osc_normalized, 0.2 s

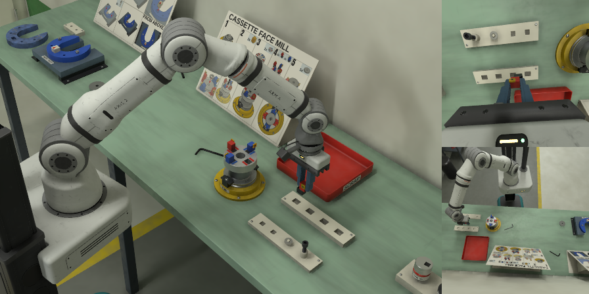R 481 -436 124, 0 -2 -100, 17 98 -2, 19. Camera -615 -1025 1255, 60 48 -64, 63 -78 1

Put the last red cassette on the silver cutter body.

[-0.011, 0.290, 0.088, 0.000, 0.000, 0.000, 1.00]
